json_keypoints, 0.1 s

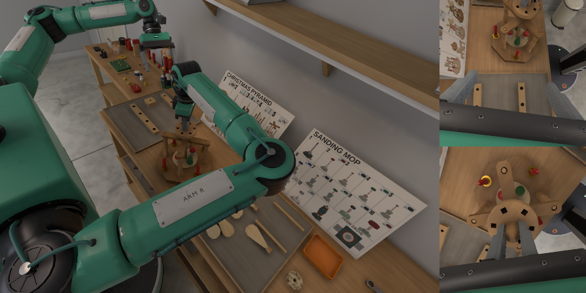R 516 22 238, 1 0 -100, -76 -65 0, 20. L 579 285 328, -11 -61 -79, -99 17 1, 110. Base. Camera 181 -432 773, 52 42 -74, 74 -65 14
{"right": {"points": [514.9, 22.7, 357.6, 531.4, 35.3, 237.7, 500.6, 9.1, 237.5]}, "left": {"points": [592.9, 357.6, 422.2, 515.4, 295.9, 328.5, 643.3, 273.9, 327.0]}, "base": [0.0, 0.0, 0.000]}

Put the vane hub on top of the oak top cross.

{"right": {"points": [514.9, 22.0, 346.4, 523.6, 28.1, 226.5, 508.4, 15.1, 226.4]}, "left": {"points": [593.0, 357.5, 422.3, 515.3, 295.9, 328.5, 643.4, 273.9, 326.9]}, "base": [0.1, 0.0, 0.000]}
